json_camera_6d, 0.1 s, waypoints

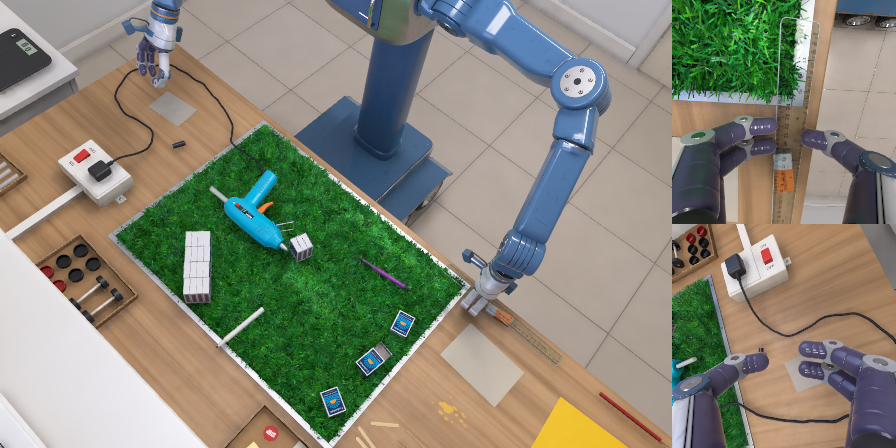R -424 -329 1322, -35 77 53, -54 -63 56, 29, tips 0 -24 129, 12 22 131, -12 22 130. L 312 162 1276, -13 47 87, 66 -62 43, 23, tips 0 25 129, 12 -14 130, -12 -15 130. Camera 1141, 10 -50 -86
{"right": {"position": [-0.424, -0.329, 1.322], "rotation": [-0.765, 0.086, -0.638, -0.539, -0.628, 0.561], "gripper": 0.029, "thumb": [0.000, -0.024, 0.129], "index": [0.012, 0.022, 0.131], "middle": [-0.012, 0.022, 0.130]}, "left": {"position": [0.312, 0.162, 1.276], "rotation": [-0.741, -0.632, 0.226, 0.658, -0.618, 0.429], "gripper": 0.023, "thumb": [0.000, 0.025, 0.129], "index": [0.012, -0.014, 0.130], "middle": [-0.012, -0.015, 0.130]}}

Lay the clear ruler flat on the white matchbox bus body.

{"right": {"position": [-0.424, -0.329, 1.322], "rotation": [-0.766, 0.089, -0.637, -0.539, -0.628, 0.561], "gripper": 0.030, "thumb": [0.000, -0.024, 0.130], "index": [0.012, 0.022, 0.130], "middle": [-0.012, 0.022, 0.130]}, "left": {"position": [0.312, 0.161, 1.277], "rotation": [-0.743, -0.632, 0.220, 0.655, -0.620, 0.431], "gripper": 0.008, "thumb": [0.000, 0.021, 0.128], "index": [0.012, -0.012, 0.129], "middle": [-0.012, -0.013, 0.129]}}
